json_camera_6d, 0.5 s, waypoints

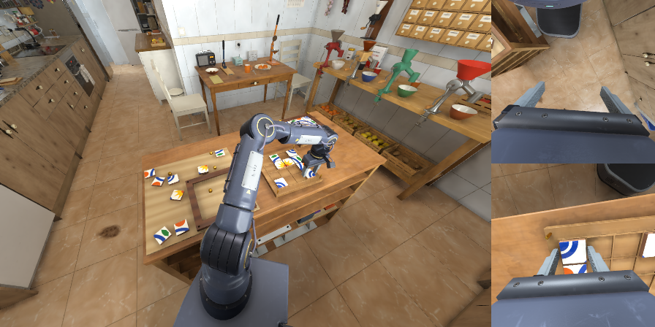R 317 44 815, 0 68 73, -94 26 -24, 56. L -462 362 131, 0 68 73, -20 72 -67, 110. Base. Head -79 47. Camera 667, 0 -68 -73
{"right": {"position": [0.317, 0.044, 0.815], "rotation": [0.353, 0.685, -0.637, -0.936, 0.257, -0.242], "gripper": 0.056}, "left": {"position": [-0.462, 0.362, 0.131], "rotation": [0.980, 0.143, -0.135, -0.197, 0.717, -0.669], "gripper": 0.110}, "base": [0.000, 0.000, 0.000], "head": [-1.373, 0.820]}

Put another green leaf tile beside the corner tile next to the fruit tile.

{"right": {"position": [0.231, 0.014, 0.778], "rotation": [0.395, 0.673, -0.625, -0.919, 0.288, -0.270], "gripper": 0.056}, "left": {"position": [-0.463, 0.362, 0.131], "rotation": [0.981, 0.143, -0.135, -0.196, 0.718, -0.668], "gripper": 0.110}, "base": [0.000, 0.000, 0.000], "head": [-1.373, 0.820]}
